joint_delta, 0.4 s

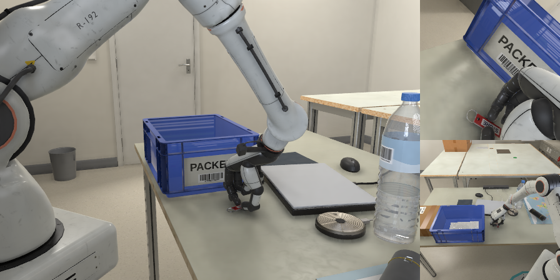R joints 28 45 95 36 59 -140, 619 -140 2, 0 0 -100, 53 85 1, 2, tips 25 48 155, 26 81 157, 9 61 101, -14 57 90, -30 56 81. Torso joints 482. Camera -204 -473 405, 86 45 -24, 46 -89 -1

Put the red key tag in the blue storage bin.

R500469507479519519499t501511496i502491496m500500493r500501494l500502495
